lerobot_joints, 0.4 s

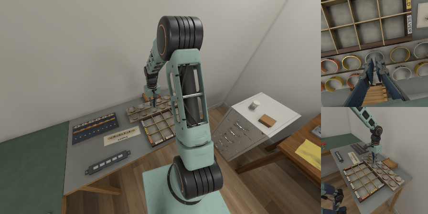R joints 2 36 6 100 -5 44 -9, 533 22 83, -1 0 -100, -27 96 0, 8. Torso joints 399. Camera -4 114 683, 64 -17 -75, -26 -96 0
{"j1.pos": 2.2, "j2.pos": 36.5, "j3.pos": 6.2, "j4.pos": 100.2, "j5.pos": -5.1, "j6.pos": 44.2, "j7.pos": -9.0, "grip.pos": 6, "t1.pos": 399.0}

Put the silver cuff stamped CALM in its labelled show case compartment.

{"j1.pos": 2.0, "j2.pos": 37.2, "j3.pos": 6.0, "j4.pos": 99.3, "j5.pos": -5.3, "j6.pos": 44.1, "j7.pos": -8.9, "grip.pos": 7, "t1.pos": 399.0}
